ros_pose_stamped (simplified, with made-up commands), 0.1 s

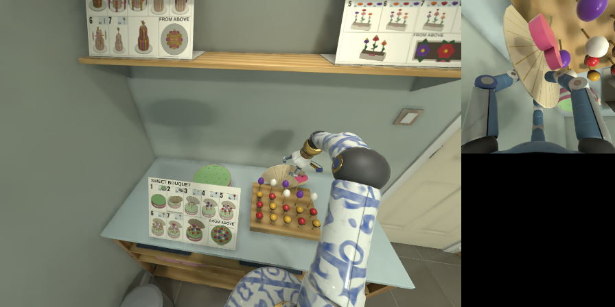R 667 -74 1013, 27 18 -95, -49 87 3, 43, tips 0 -34 147, 19 11 147, -29 17 146. Base. Camera 25 161 1628, 76 10 -64, 12 -99 0
pose: {position: {x: 0.6667, y: -0.0741, z: 1.0129}, orientation: {x: -0.247, y: 0.955, z: 0.054, w: 0.154}}
gripper: {position: 0.0430}
thumb: {thumb_x: 0.0000, thumb_y: -0.0336, thumb_z: 0.1467}
index: {index_x: 0.0185, index_y: 0.0105, index_z: 0.1468}
middle: {middle_x: -0.0293, middle_y: 0.0166, middle_z: 0.1465}
base: {forward: 0.0000, left: 0.0000, turn_left: 0.000}

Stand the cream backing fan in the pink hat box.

pose: {position: {x: 0.6666, y: -0.0742, z: 1.0131}, orientation: {x: -0.246, y: 0.955, z: 0.054, w: 0.153}}
gripper: {position: 0.0414}
thumb: {thumb_x: 0.0000, thumb_y: -0.0335, thumb_z: 0.1468}
index: {index_x: 0.0145, index_y: 0.0085, index_z: 0.1478}
middle: {middle_x: -0.0297, middle_y: 0.0169, middle_z: 0.1466}
